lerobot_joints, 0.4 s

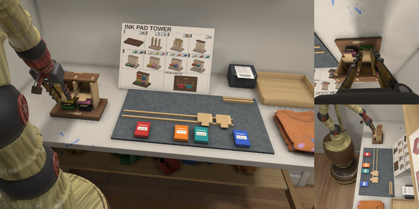R joints -40 -19 31 124 -25 21 42, 398 254 102, 41 15 -90, -33 94 0, 27. Torso joints 68. Base. Camera -203 -417 662, 74 34 -58, 43 -90 3
{"j1.pos": -40.1, "j2.pos": -19.5, "j3.pos": 31.2, "j4.pos": 124.2, "j5.pos": -25.1, "j6.pos": 21.4, "j7.pos": 42.5, "grip.pos": 20, "t1.pos": 67.7, "forward.pos": 0.0, "left.pos": 0.0, "turn_left.pos": 0.0}

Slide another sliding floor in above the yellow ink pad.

{"j1.pos": -39.7, "j2.pos": -18.3, "j3.pos": 31.6, "j4.pos": 122.6, "j5.pos": -26.1, "j6.pos": 21.3, "j7.pos": 43.0, "grip.pos": 32, "t1.pos": 67.7, "forward.pos": 0.0, "left.pos": 0.0, "turn_left.pos": 0.0}
